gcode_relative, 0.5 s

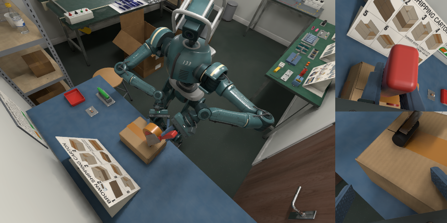R 378 138 117, 52 58 -62, 76 -64 4, 110. L 466 267 327, 75 -27 -61, 8 -87 49, 22. Base. Camera 748 452 1019, -46 -33 -82, -71 70 11

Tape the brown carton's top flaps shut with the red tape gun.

T2 G91 G1 X-7.1 Y66.5 Z-20.0 A-11.0 B-1.4 C0.3 S0.1
